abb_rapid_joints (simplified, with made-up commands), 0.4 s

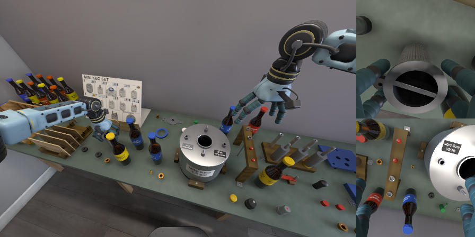R joints 139 56 -123 107 -63 92 133, 436 -259 1075, 0 0 -100, 0 100 0, 112, tips 19 -66 131, 19 66 131, -19 66 131, -19 -66 131. L joints 93 49 -119 68 -77 66 -70, 549 371 812, -1 -1 -100, 6 -100 1, 58, tips 19 37 131, 19 -37 131, -19 -38 131, -19 39 131. Torso joints 665. Base. Head 0 45. Camera 135 0 1368, 70 0 -71, 0 -100 0
T_ROB_R: MoveAbsJ [138.7,56.2,-123.1,106.8,-63.1,91.9,133.3], v10, fine, tool0;
T_ROB_R: g_MoveTo 111.7;
T_ROB_R: Set_thumb [18.6,-65.9,131.2];
T_ROB_R: Set_index [18.6,65.7,131.2];
T_ROB_R: Set_middle [-18.6,65.7,131.2];
T_ROB_R: Set_ring [-18.6,-65.7,131.2];
T_ROB_L: MoveAbsJ [93.1,48.7,-118.9,68.3,-77.1,66.4,-70.4], v10, fine, tool0;
T_ROB_L: g_MoveTo 58.1;
T_ROB_L: Set_thumb [18.6,37.0,131.1];
T_ROB_L: Set_index [18.6,-37.3,131.2];
T_ROB_L: Set_middle [-18.6,-38.1,131.2];
T_ROB_L: Set_ring [-18.6,39.2,131.3];
Set_torso [665.2];
Set_base [0.0,0.0,0.0];
Set_head [-0.1,45.0];

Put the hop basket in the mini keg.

T_ROB_L: g_MoveTo 43.3;
T_ROB_L: Set_thumb [18.6,28.9,131.2];
T_ROB_L: Set_index [18.6,-29.6,131.2];
T_ROB_L: Set_middle [-18.6,-30.4,131.3];
T_ROB_L: Set_ring [-18.6,31.6,131.3];
Set_base [0.1,0.0,0.0];
